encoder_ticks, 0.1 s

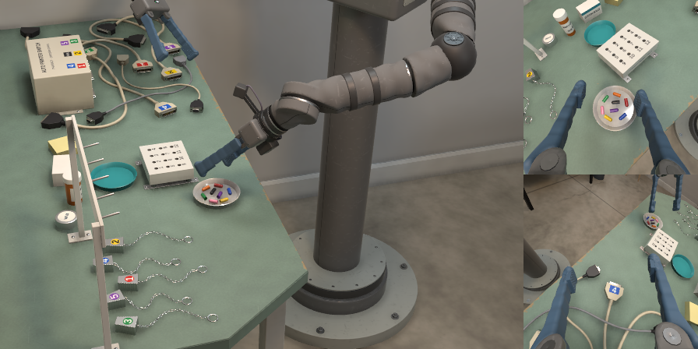R joints 26 72 -34 113 134 -68 110, 453 -241 147, 14 77 -62, 92 13 38, 124. L joints 73 36 -86 74 119 -49 128, 686 83 86, 29 -65 -71, -95 -12 -28, 85. Camera 1866 1102 1128, -66 -50 -57, -62 79 3
2347,2870,1657,3336,3571,1275,3300,124,2877,2452,1067,2895,3406,1490,3508,85

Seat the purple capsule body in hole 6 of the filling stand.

2347,2870,1657,3336,3571,1275,3300,124,2913,2442,1035,2951,3240,1454,3339,45
